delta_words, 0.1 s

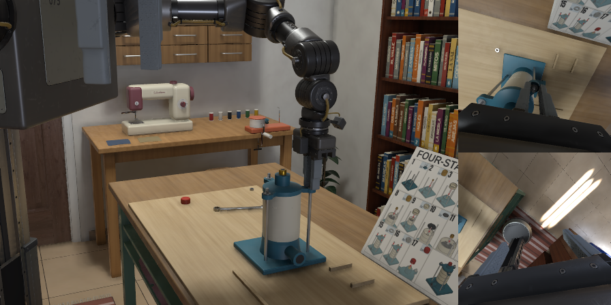R -94 42 477, 0 100 0, -22 0 -98, 110. L 194 375 1130, 0 100 0, 40 0 -92, 18. Base. Camera 579, 0 26 97, 100 0 0

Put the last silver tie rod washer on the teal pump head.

R right 0 L left 1 away 2 tipaway 0 B500500500
